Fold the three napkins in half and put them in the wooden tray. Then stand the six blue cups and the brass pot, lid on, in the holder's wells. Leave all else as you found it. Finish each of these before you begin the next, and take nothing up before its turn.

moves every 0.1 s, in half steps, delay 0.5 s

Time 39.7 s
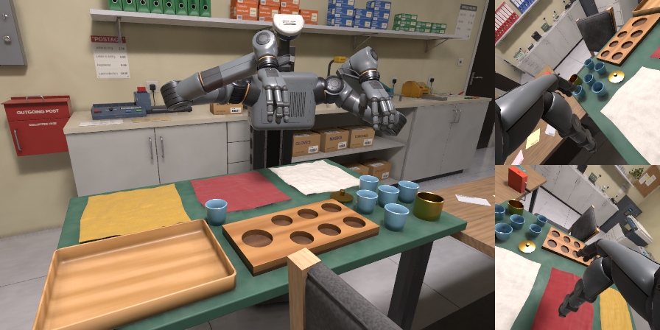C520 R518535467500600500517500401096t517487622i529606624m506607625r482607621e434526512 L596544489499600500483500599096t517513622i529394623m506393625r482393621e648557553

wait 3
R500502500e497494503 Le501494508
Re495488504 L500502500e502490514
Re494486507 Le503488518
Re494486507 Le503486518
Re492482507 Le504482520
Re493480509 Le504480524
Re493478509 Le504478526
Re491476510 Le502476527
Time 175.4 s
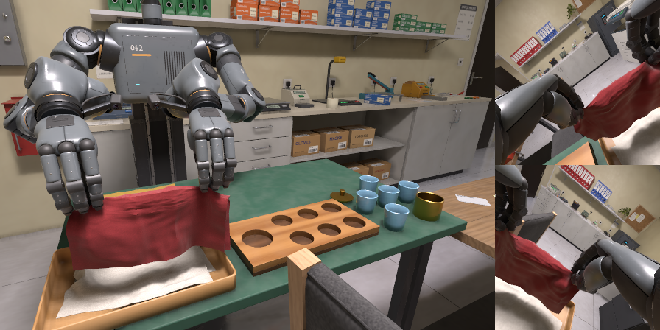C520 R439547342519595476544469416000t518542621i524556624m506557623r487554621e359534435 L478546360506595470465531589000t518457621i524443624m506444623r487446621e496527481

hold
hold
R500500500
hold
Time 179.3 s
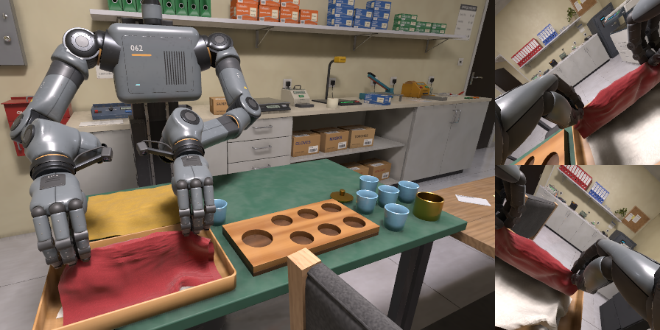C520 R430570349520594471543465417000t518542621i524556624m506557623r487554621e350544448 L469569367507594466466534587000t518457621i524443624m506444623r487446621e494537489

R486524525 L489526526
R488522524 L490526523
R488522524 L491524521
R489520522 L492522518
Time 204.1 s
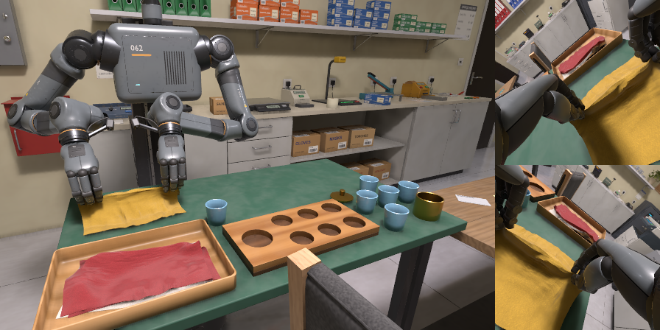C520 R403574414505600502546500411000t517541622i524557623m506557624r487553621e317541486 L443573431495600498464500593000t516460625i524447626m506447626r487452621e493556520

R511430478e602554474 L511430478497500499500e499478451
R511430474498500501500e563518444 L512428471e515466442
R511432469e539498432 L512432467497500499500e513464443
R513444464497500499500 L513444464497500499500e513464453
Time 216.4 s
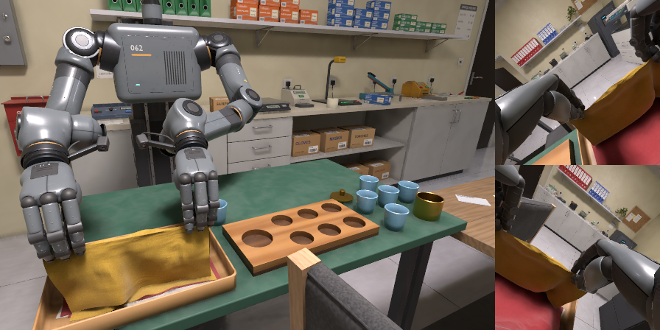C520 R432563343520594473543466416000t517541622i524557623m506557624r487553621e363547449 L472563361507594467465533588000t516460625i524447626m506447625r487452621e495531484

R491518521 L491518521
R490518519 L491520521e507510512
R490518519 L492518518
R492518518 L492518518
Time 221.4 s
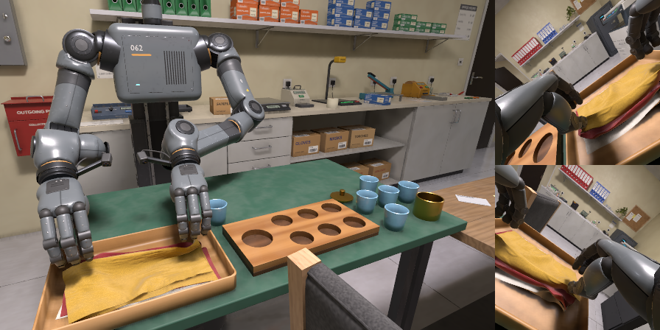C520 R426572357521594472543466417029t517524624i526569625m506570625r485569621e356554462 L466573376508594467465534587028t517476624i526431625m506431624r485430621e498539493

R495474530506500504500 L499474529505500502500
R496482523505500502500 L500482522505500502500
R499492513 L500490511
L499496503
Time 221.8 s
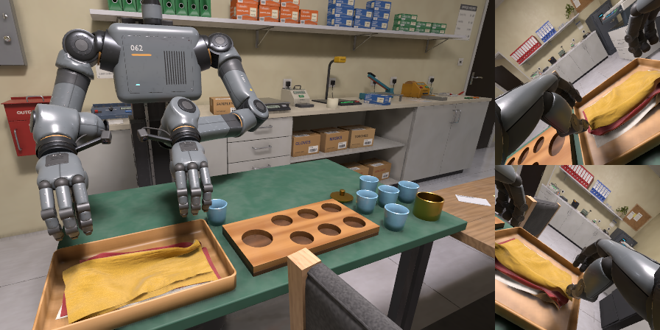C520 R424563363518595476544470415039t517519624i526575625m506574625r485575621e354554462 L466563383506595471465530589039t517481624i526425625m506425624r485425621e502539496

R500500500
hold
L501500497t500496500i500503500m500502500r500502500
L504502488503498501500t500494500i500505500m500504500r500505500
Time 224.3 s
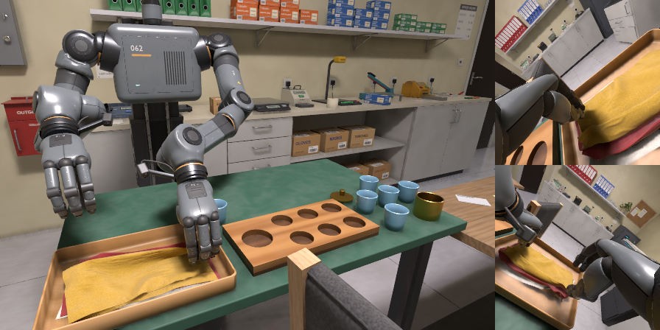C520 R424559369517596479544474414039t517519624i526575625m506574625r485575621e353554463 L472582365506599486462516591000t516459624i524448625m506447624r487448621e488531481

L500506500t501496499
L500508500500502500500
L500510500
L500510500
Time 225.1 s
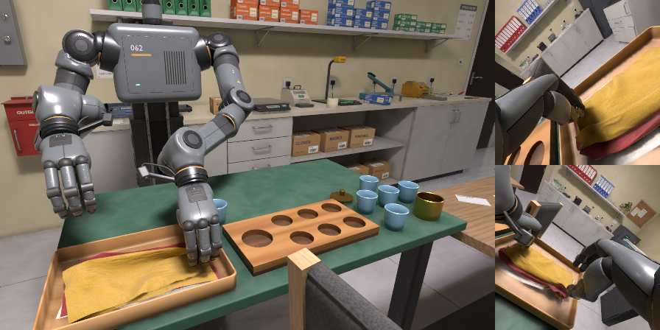C520 R424559369517596479544474414039t517519624i526575625m506574625r485575621e353554463 L472584365506599486462516591000t516458623i524447625m506447624r487448621e488531481

L500498500t501495498i499508498
L500498500
hold
hold
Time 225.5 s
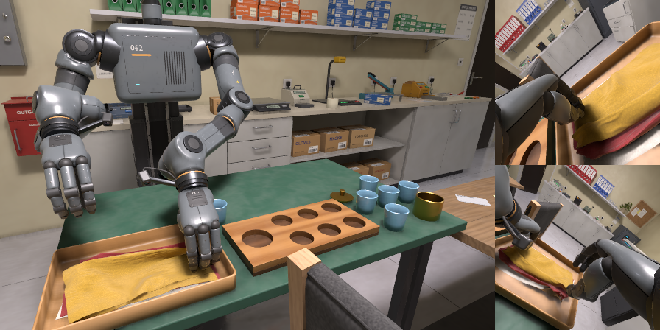C520 R424559369517596479544474414039t517519624i526575625m506574625r485575621e353554463 L473586365506599486462516591000t516458623i524447625m506447624r487448621e487531481

hold
hold
hold
L503502497
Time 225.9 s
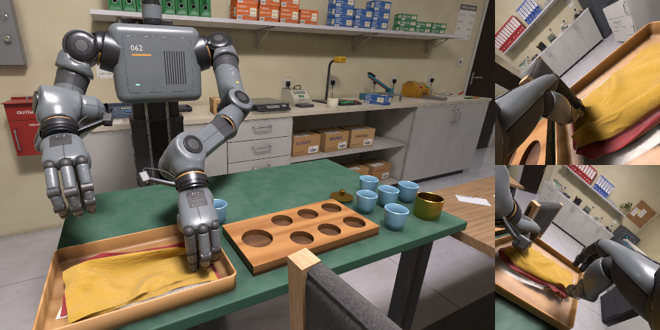C520 R424559368517596479544474414039t517519624i526575625m506574625r485575621e353554463 L472586365506599486462516591000t516459623i524449625m506447624r487452621e487531481

L504500494
L505500491
L504500490
L506500489
L507502491
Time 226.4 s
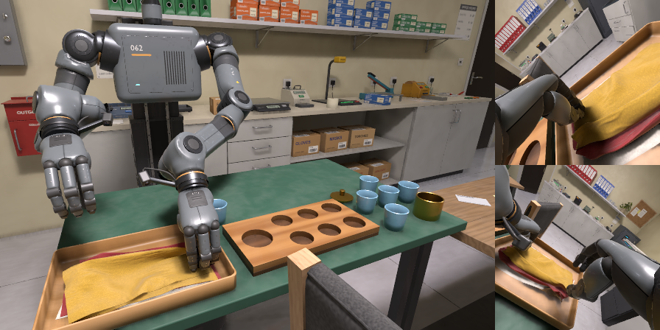C520 R424559369517596479544474414039t517519624i526575625m506574625r485575621e353554463 L472586365506599486462516591000t516459623i524450625m506447624r487452621e487531480

L505502491
L503500492
L502502495
L501502497
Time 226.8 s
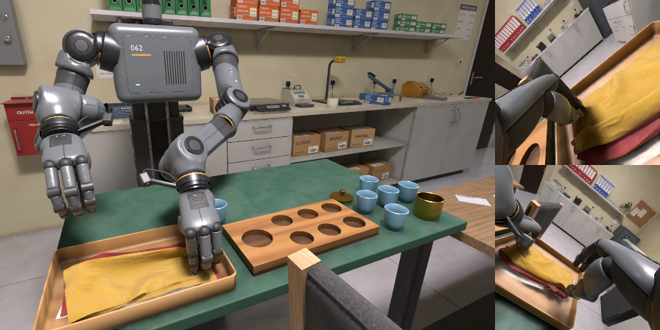C520 R424559369517596479544474414039t517519624i526575625m506574625r485575621e353554463 L473586363506599486463516591000t516459623i524450625m506447624r487452621e485529479

hold
hold
L502488499
L502474499t501497499i500502499m500499500r500497500
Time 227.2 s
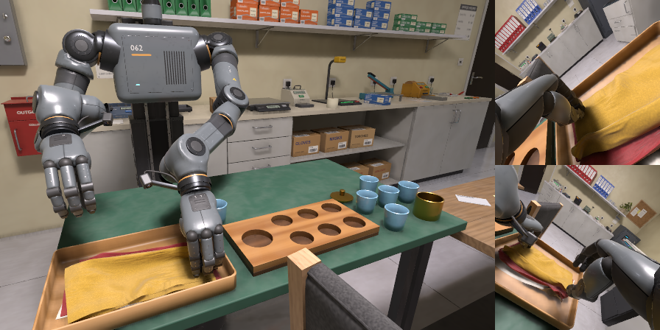C520 R424558369517596479544474414039t517519624i526575625m506574625r485575621e353554463 L474586361506599486462516591000t516459623i524450625m506447624r487452621e483528477

L501462502t501503500i501493501m500495501r499493500
L500452504t501502500i500496500m500498501
L502450510t501506500i501494499m500494500r499490500
L503450514t501511500i501485501m500490500r499491500
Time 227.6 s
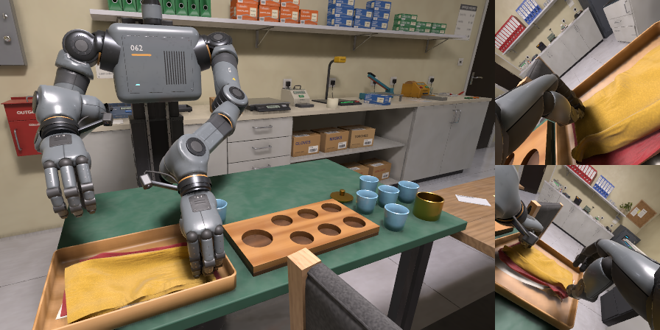C520 R424559369517596479544474414039t517519624i526575625m506574625r485575621e353554463 L475585361506599486462516591000t516459623i524450625m506447624r487452621e484528477

L508454525497500499500t501516500i502481499m500488499r499487500
L508456536497500497500t500516500m500487500r499485500
L511462543497500497500i501488499m500489500r499487500e546514533
L513468547495500498500e544514534
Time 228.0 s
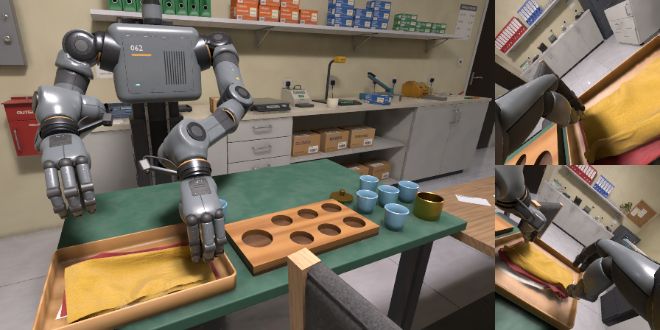C520 R424559369517596479544474414039t517519624i526575625m506574625r485575621e353554463 L475576362506599485462516591000t516462624i524448625m506444625r487445621e489527479

L510478541e534514531
L507486532
L504494516500500500500
L502498504
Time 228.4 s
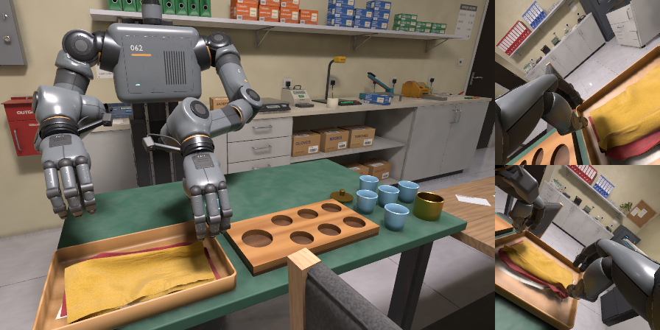C520 R424559368517596479544474414039t517519624i526575625m506574625r485575621e353554463 L477566369507598483463519591034t517480624i526429624m506429624r485428621e498530484

hold
hold
Lt500501500i500498501
Lt500507501i501491502m500495501r500505498
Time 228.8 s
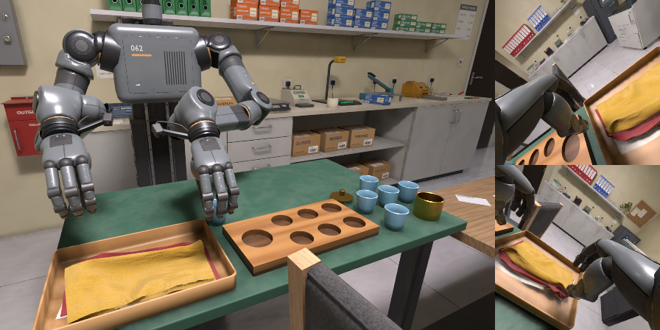C520 R424559369517596479544474414039t517519624i526575625m506574625r485575621e353554463 L479563376508598481463520591040t516482624i526425624m506425624r485425621e503533490

Lt500518501i502482502m500484502r502521487
Lt501525499i503474499m500475501r502533468
Lt501523498m500474499r502529455
Lt500516497i501487497r500513462
Lt500508498r500503478
hold
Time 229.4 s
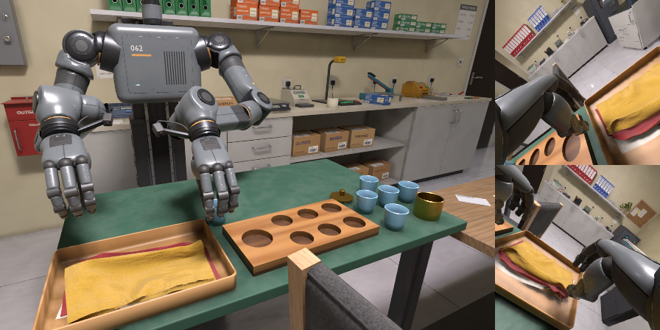C520 R424559369517596479544474414039t517519624i526575625m506574625r485575621e353554463 L479563376508598481463520591054t516489625i527416626m506419625r485432617e503533490

Lm500499500r500500496
Rt500499500i500502500m500501499
Rt500492501i501510502m500506500r500495498
Rt500481501i502517502m500516501r501481487
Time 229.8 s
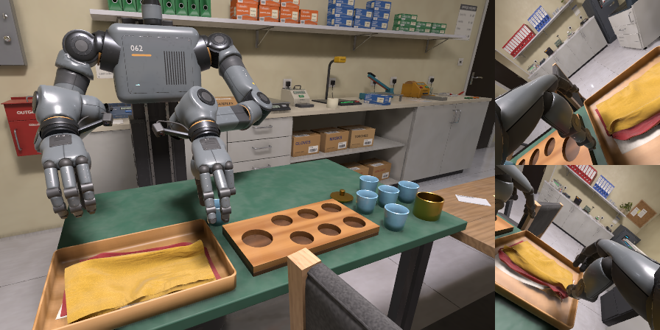C520 R424559369517596479544474414039t517519624i526575625m506574625r485575621e353554463 L479563376508598481463520591096t517512622i529395624m506394625r487460570e503533490

Rt500475499i502525499m500525501r502465464
Rt500477498i502522497m500526500r502471456
Rt500484497m500518499r501485464
hold
Rr500499493
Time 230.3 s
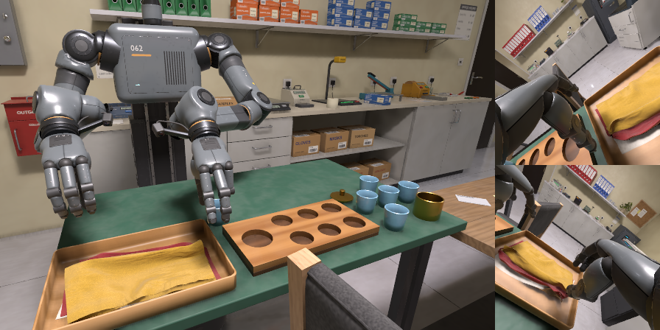C520 R424559369517596479544474414048t517515624i527581626m506578625r485572620e353554463 L479563376508598481463520591096t517513622i529394623m506393625r487460566e503533490

Rr500501495
hold
R503500501t500504501i500496501m500495499 L504498505t500489502i500504501m500504500
R507500508501498502500t500510502i499491501m500490499 L515494515500496500500t500484502i499509501m500510500
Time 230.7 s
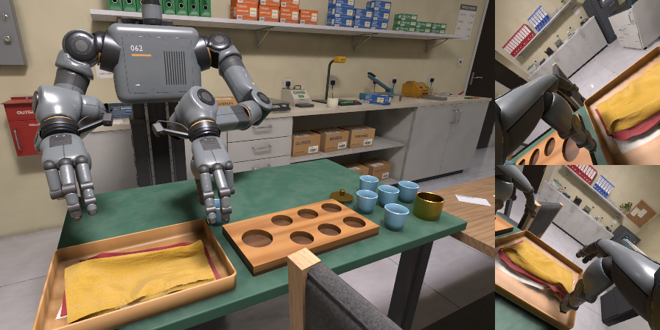C520 R424559369517596479544474414096t517489622i529606624m506606625r487539574e353554463 L479563376508598481463520591096t517513622i529394623m506393625r487460566e503533490

R514500514501494502500t500513502i499488501m500489500 L531492528502494499500t500484501i499511501m500512500
R523498519503492503500t500513501i499488500m500487500 L545488542503492501500t500495500i499512500m500512500
R529498523504492505500i500495500m500494500 L556486553503490503500t500497500i500505500m500505500
R532498526503492503500i500496500m500495500 L562486557505488502500i500505500m500505500e540504544
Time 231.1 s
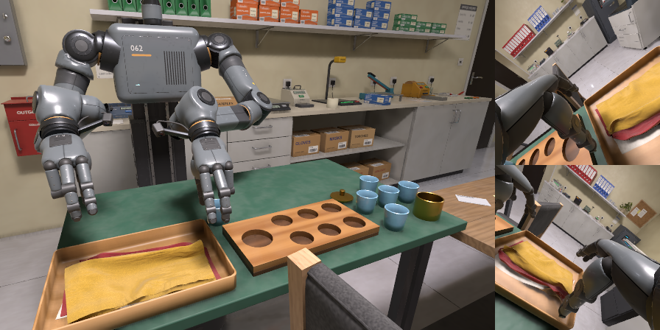C520 R424559368517596479544474414096t516487622i529606623m506607625r487540567e353554463 L479563376508598481463520591096t517513622i529394624m506393625r487460566e503533490

R533498528503490503500i500498500m500497500 L565488558505488502500t500495500i500500501m500501500e540500546
R532498526504490505500i500499500m500499500 L567488557505488502500t500499500i500501500
R534500525504490505500t500498500i500497500m500496500r500500499 L568488556504486500500t500499500m500501500
R535500527504490505500t500500499i500499500m500499500 L568490556504488500500t500496500i500503500m500503500r500500498
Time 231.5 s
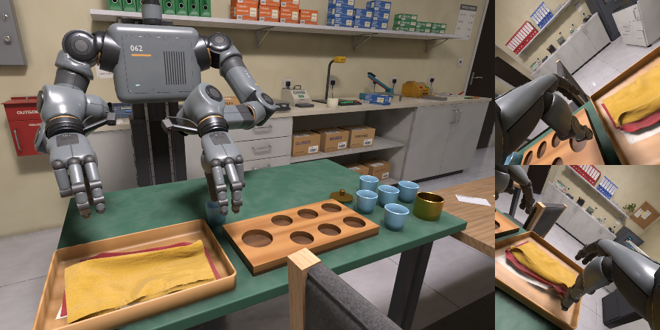C520 R427559372516597481548476416076t516500624i528592625m506593625r487540567e354554462 L486560383508598483458519589073t517497624i528408625m506407625r487460566e509535497

R535500527504490505500t500503500i500499500m500499500 L568492556503488503500t500501500i500501500m500502500r500500501
R535500527503490503500t500508500i500498500m500498500r500500498 L570494556503488503500r500500501
R535500527503492503500t500501500i500501500m500501500r500500501 L571496553505490502500e529490551
R535498527504492505500i500501500r500500501 L571496551504490500500e529486549
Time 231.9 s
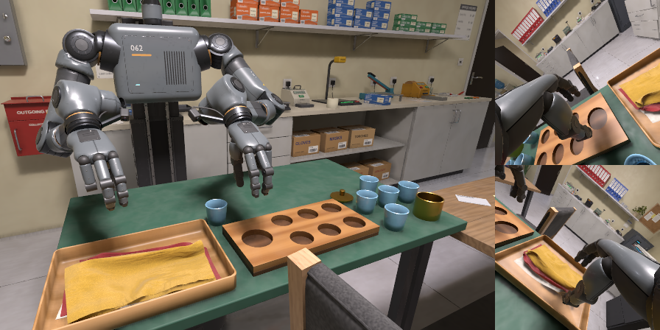C520 R435558378514598485555480419070t517503624i527590625m506590624r487540567e356553460 L501558396508599486450516585069t517495624i528410625m506409625r487460566e517535508

R536500529504490505500 L572498550503488501500e522488549
R535500527502490504500 L572502550503488503500
R536502529502492504500 L572502550505490502500
R536504529504492505500 L574502550505490502500
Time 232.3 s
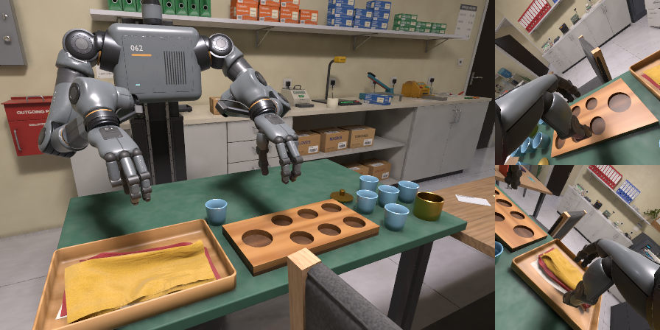C520 R442559384512599489561484423064t517507624i527588625m506588625r487540565e360553459 L517556408507599490442513580067t517495624i527411625m506411625r487460567e524535520

R537504528504490505500 L574504550503490501500
R537506528503490503500 L574506548503490501500
R537506528503492503500 L574506548503490501500e513482542
R539506527503492503500 L575506547503490503500
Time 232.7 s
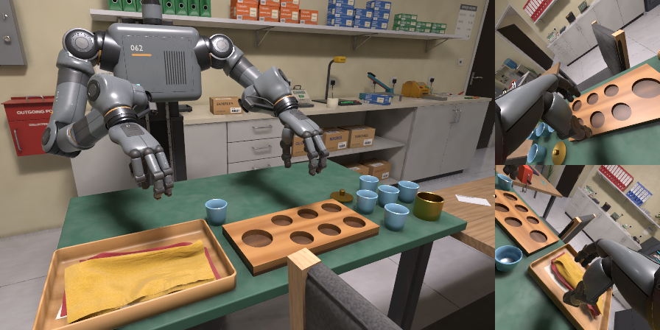C520 R450559390509599492567488427068t517505623i527589625m506589624r487540567e364553457 L533556420506600493435509575068t517495624i527411625m506411625r487460567e528532531

R537508528502492504500 L578508548503490503500
R538508530502492504500 L577512546503490501500
R538508530503492503500 L577514546503490501500
R540510529504492505500 L577514546502490504500
